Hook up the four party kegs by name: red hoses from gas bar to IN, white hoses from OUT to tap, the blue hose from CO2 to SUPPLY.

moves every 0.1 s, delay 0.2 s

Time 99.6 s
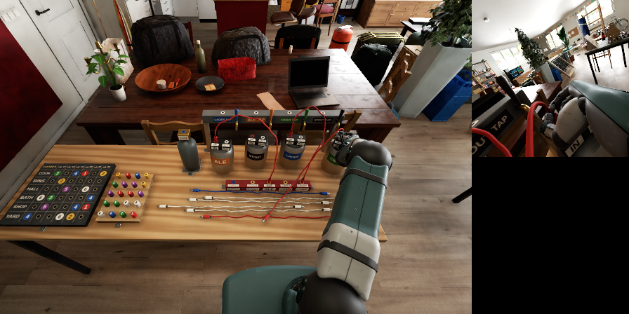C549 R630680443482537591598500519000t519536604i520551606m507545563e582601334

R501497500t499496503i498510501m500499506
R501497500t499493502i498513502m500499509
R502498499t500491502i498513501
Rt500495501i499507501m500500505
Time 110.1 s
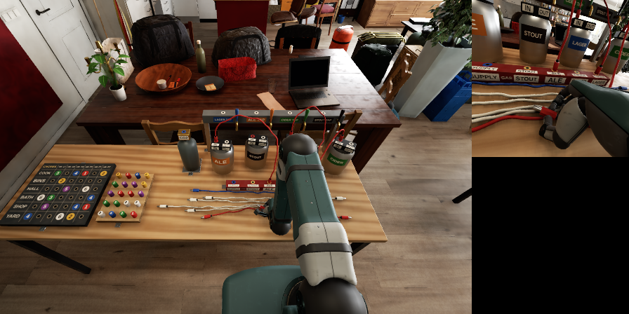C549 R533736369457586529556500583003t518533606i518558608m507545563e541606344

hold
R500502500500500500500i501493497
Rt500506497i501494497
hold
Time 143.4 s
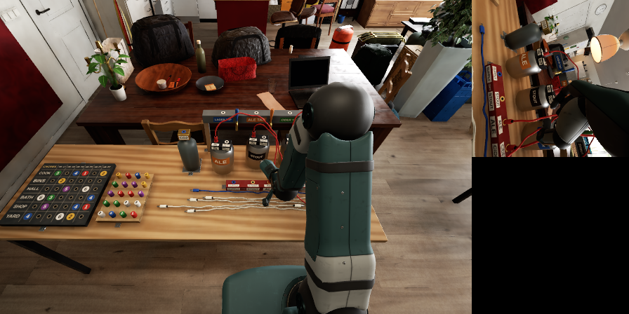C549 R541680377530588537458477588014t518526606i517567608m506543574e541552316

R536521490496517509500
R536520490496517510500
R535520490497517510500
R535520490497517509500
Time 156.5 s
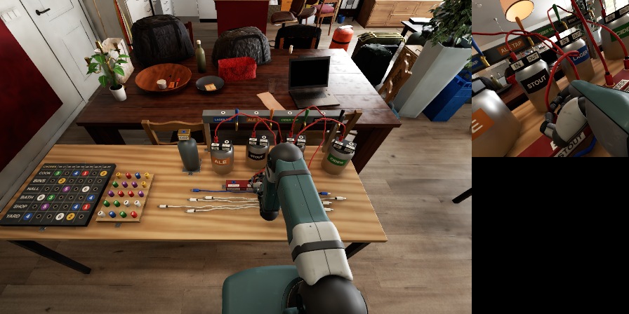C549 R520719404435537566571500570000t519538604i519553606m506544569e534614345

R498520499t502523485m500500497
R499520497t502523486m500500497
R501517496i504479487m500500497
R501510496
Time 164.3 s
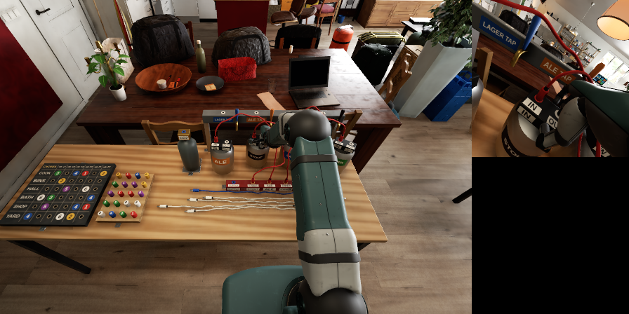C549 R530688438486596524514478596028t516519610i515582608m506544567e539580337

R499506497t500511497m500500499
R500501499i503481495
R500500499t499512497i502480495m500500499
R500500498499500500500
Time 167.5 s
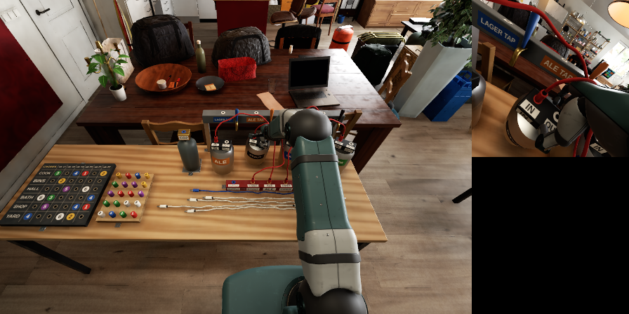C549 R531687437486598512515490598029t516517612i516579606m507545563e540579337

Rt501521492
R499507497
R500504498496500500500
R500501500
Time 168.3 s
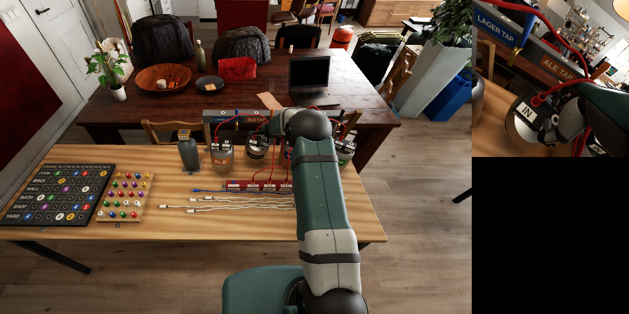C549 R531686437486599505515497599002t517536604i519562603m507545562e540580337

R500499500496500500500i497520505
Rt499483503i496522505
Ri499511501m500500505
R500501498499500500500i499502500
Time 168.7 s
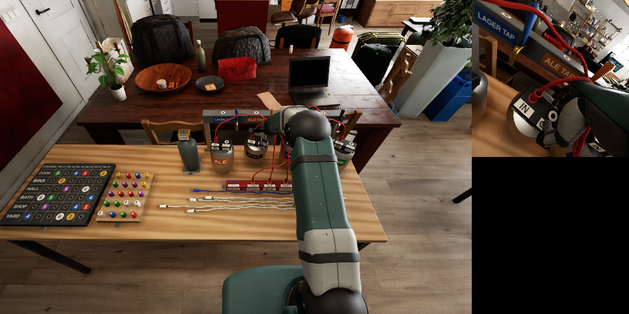C549 R531686437486599501515501599029t516519606i515584608m507544571e540580337

Ri500496500
Ri500491500
R500500500500500500500i501489500
Ri501487499
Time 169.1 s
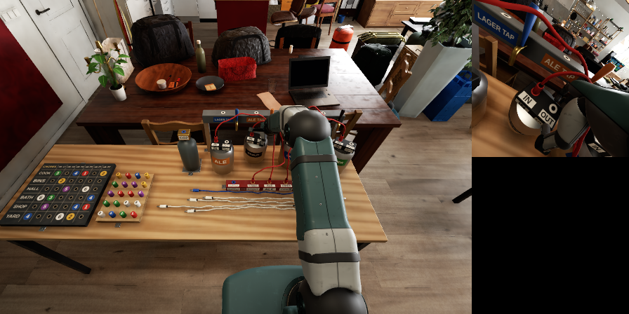C549 R531686437486599501515501599033t516518607i515587608m507544574e540580337

R500500499i501488498
Ri501489498
Ri501490498
hold
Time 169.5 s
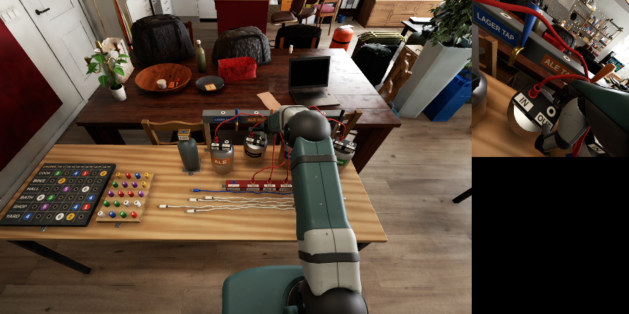C549 R531686437486599501515501599028t516518607i516579608m507544574e540581337

hold
Ri501495499
hold
Rt499495504i499502506
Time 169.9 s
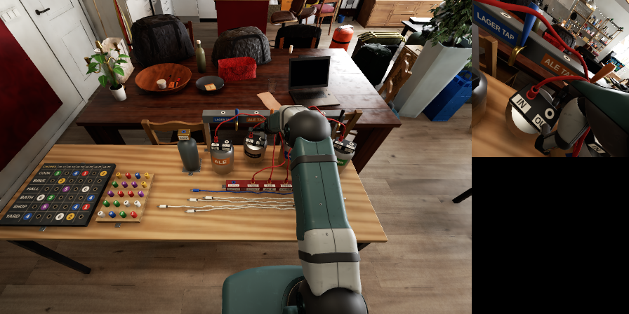C549 R531686437486599501515501599026t516518607i516575607m507544574e540581337

R500500500t500491512i499512519
R500501501501500500500t499486516i499515519
R500502503503500500500t500490513i501505512
R499503504504500500500t500493506i502492504
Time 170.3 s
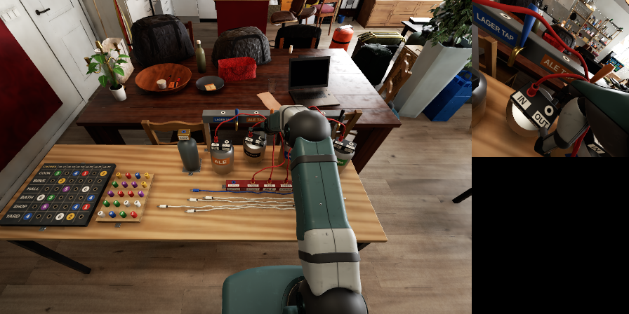C549 R531686438486599502515500599044t516509618i514593624m507544574e540581337

R498504505505500500500t501498502i502483503
R498505506506500500500t501499500i502484502
R498505508507500500500t499499500i502486501
R497504509507500500500i503490500
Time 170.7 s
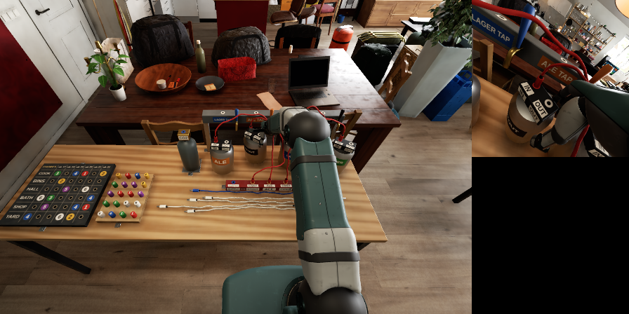C549 R531687441486598510515492598049t516503624i514589627m507544574e540582338

R496503508506499500500i503493500
R494501505504499500500i503494499
R495496502i503496499
R496491500501499500500
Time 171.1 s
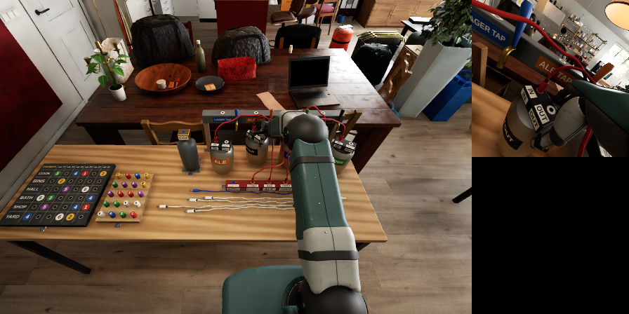C549 R531688444486598517516485598049t515502624i515587627m507544574e540585339

R496486499i502498500
R496485497
R495486494i502496500
R497490493i499503500m499499501
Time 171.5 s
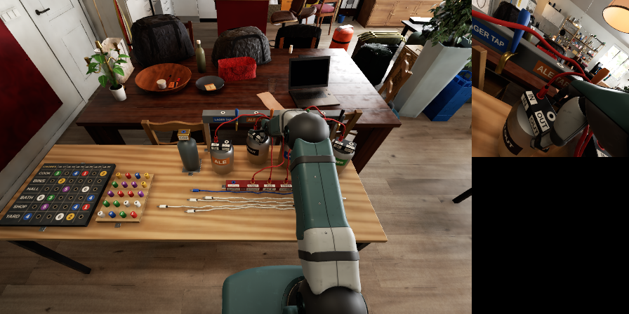C549 R531684444486597518515485598049t515502624i517587626m507544574e540582338

R499494495i498505500
Ri498505500
hold
hold
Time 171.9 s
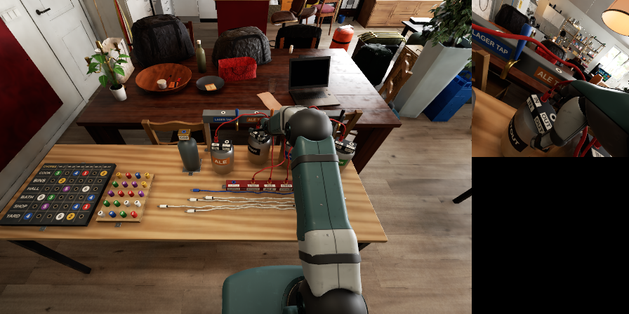C549 R530681442486597518515484598050t515502624i515590626m506543575e540579336

Rm501501499
hold
hold
R501499500
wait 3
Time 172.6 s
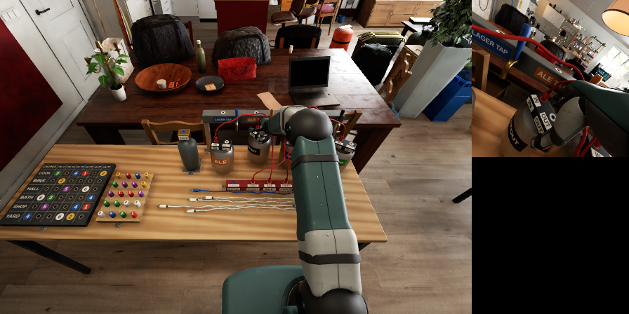C549 R530681442486597518515485598051t515502624i515591626m507544574e540579336

R499499496501498498500t500492500i500508500
R499498491502496496500t500490500i500511499
R498496484503492493500
R497496477503489490500
R495495474504487487500
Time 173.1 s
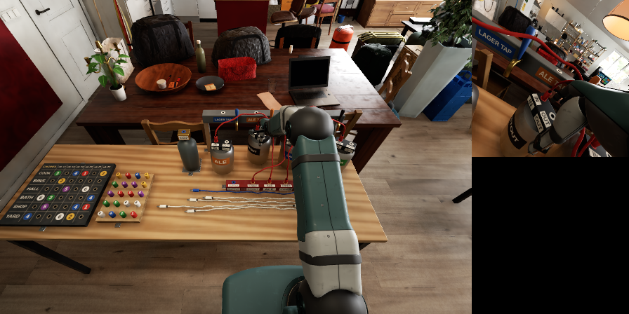C549 R530680438492598520506481598066t515492624i515601625m507544574e539575335

R495496472504487486500
R495497474504487486500
R495498476503487486500
R494498481503487486500
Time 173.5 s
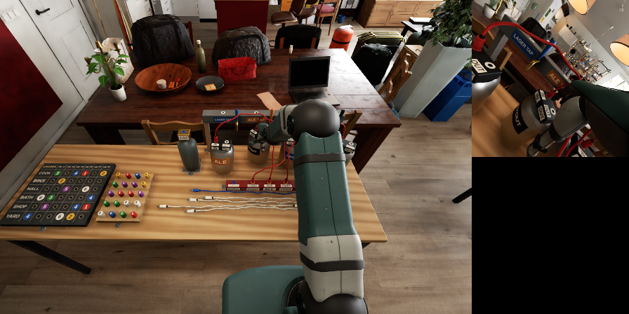C549 R529678428505597525485476596066t515492624i515602625m507544574e538568330

R494499485504487486500
R493501488504487486500
R493502491504487486500
R493503492503487486500
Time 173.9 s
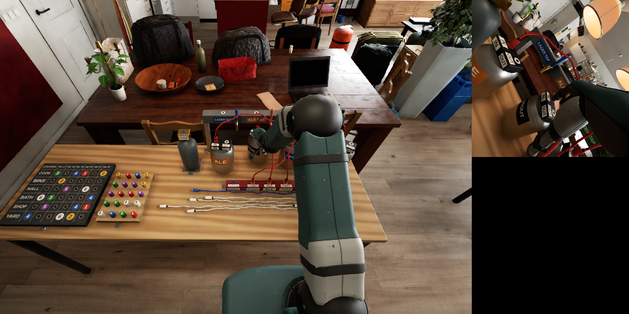C549 R527678421521592534460476588066t515492624i515602625m507544574e536564327

R494503493504488486500
R494502492504488486500
R493502492504488485500
R493503492504488485500
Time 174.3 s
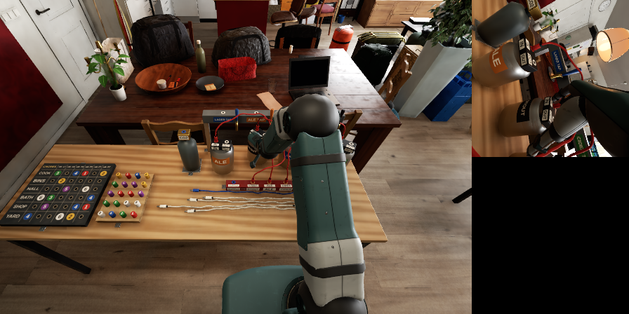C549 R525678418531585543443481580066t515492624i515602625m507544574e534564326

R494503492505488485500
R494503492505488485500
R494503492505488485500
R494503493505488485500
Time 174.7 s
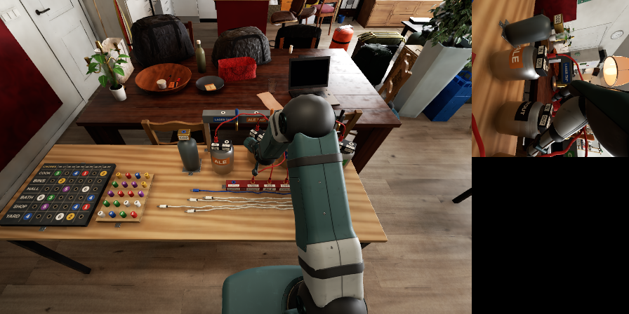C549 R522679415540572556425492565066t515492624i515602625m507544574e532564326

R494503493505489485500
R494503492505489485500
R494503492505489485500
R495503493505490486500
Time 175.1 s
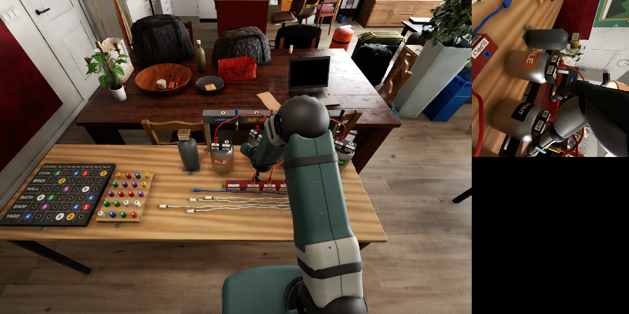C549 R520680413544560566415503553066t515492624i515602625m507544574e530565327

R496503493505491487500
R497502494504493490500
R498502496503495493500
R499501498
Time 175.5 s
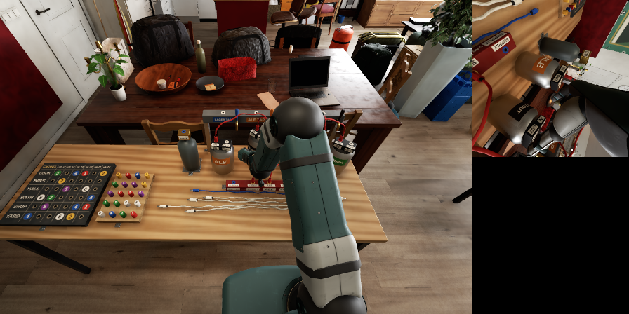C549 R519680410545546577411517542066t515492624i515602625m507544574e528566327

R500501500500499499500
hold
R500500500
hold
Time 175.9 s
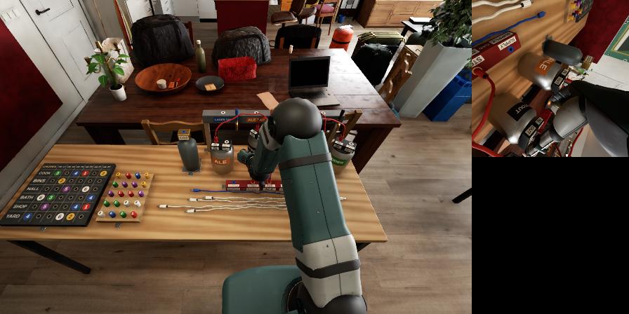C549 R518681410544545578410518541066t515492624i515602625m507544574e528566327

hold
Rt501499500i500502500m500500501
Rt501492497i502510496m499503511
Rt501483492i504519491m497526535
Rt500477486i505523485m497564538
Rt499480485i504520486m499579521
Rt498488490i503514488m500558502
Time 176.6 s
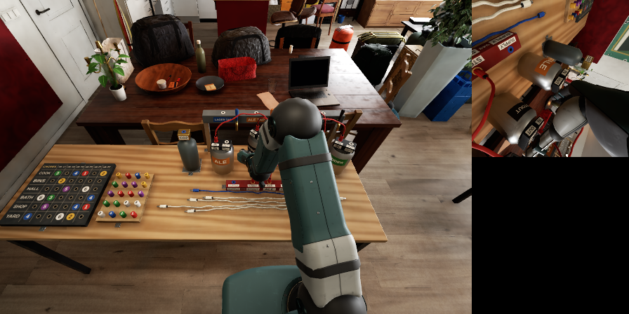C549 R518681410544545578410518541089t516480619i518613621m505555599e528566327

Rt497495495i502506494m501527494
Rt500498498m500511495
hold
R502502502500500500500
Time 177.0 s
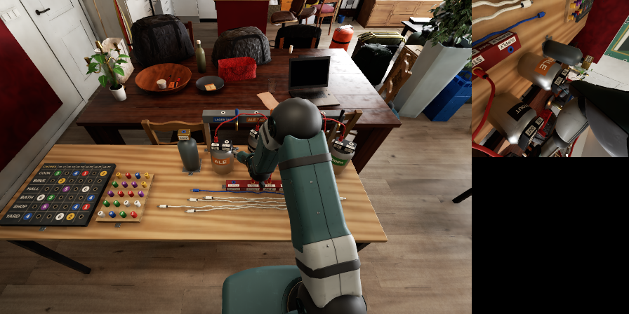C549 R518681410544545578410518541096t513464607i521630607m504625611e528566327

R504506507500501500500
R508513514500502500500
R511522522500503500500
R513529526500503500500
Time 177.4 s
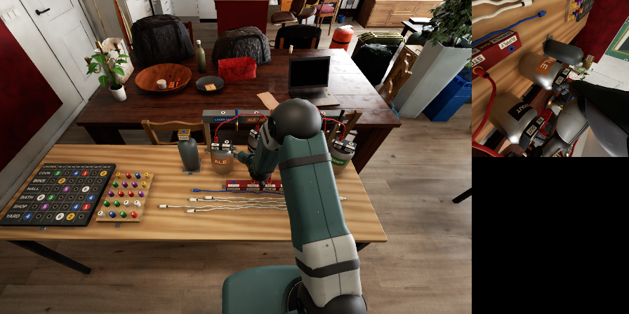C549 R519682412545545577411518542096t515464607i522630607m504630608e529569330

R511532527500503500500
R508532525
R504532522500501500500
R503531521500501500500
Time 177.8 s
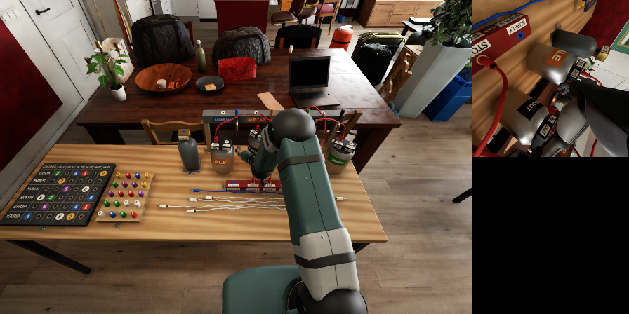C549 R525696424549545575413519545096t515464607i522630607m504630608e530583337

R502530521
R502527520500501500500
R503523520
R504516520500501500500
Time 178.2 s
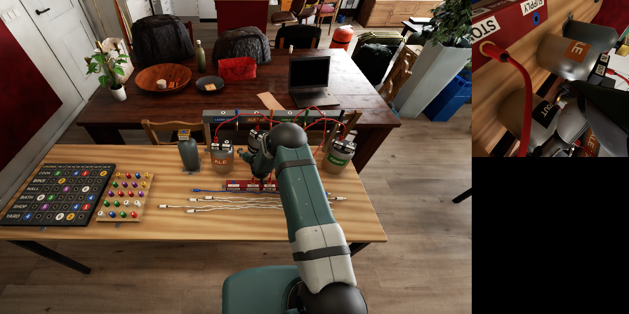C549 R526707432550545574414519547096t515464607i522630607m504630608e531598342

R504511520500501500500
R505507519500501500500
R506505518500501500500
R506503517501501500500
